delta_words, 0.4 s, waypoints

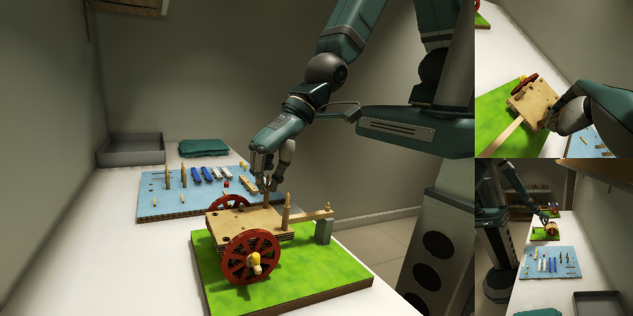R 66 183 408, -1 100 0, -90 -1 -44, 0, tips 15 36 124, 16 58 126, 7 45 63. Base. Camera 326, 1 30 95, 100 -5 0

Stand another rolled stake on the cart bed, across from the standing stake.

R right 0 open 4t500497500i499504500m500500501 B500500500
